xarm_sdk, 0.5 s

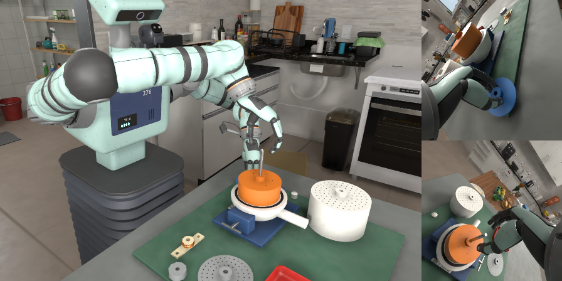R 527 25 209, 0 0 -100, 100 0 0, 46, tips 13 10 105, 20 69 106, 5 68 106. L 419 151 25, 0 0 -100, -77 64 0, 19, tips 13 -22 105, 20 -54 105, 5 -53 105. Base. Camera 848 -534 491, -59 70 -40, 76 65 0
right.set_servo_cartesian([526.8, 25.0, 208.6, -179.8, 0.0, 90.1])
right.set_gripper_position(485)
right.move_thumb(12.8, 9.8, 104.8)
right.move_index(20.3, 68.9, 105.6)
right.move_middle(5.4, 67.9, 105.5)
left.set_servo_cartesian([418.8, 151.2, 25.1, 179.8, 0.0, -130.1])
left.set_gripper_position(205)
left.move_thumb(13.0, -21.7, 104.6)
left.move_index(20.0, -54.2, 105.3)
left.move_middle(5.2, -53.4, 105.3)
base.move(0.0, 0.0, 0.0)

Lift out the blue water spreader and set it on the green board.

right.set_servo_cartesian([527.5, 24.8, 139.0, -179.8, 0.1, 90.5])
right.set_gripper_position(309)
right.move_thumb(12.9, 17.0, 104.9)
right.move_index(20.3, 58.5, 105.6)
right.move_middle(5.4, 57.5, 105.5)
left.set_servo_cartesian([419.4, 151.3, 26.4, 179.7, 0.0, -130.1])
left.set_gripper_position(355)
left.move_thumb(12.9, -14.3, 104.6)
left.move_index(20.1, -63.1, 105.3)
left.move_middle(5.2, -63.3, 105.3)
base.move(0.0, -0.1, 0.0)
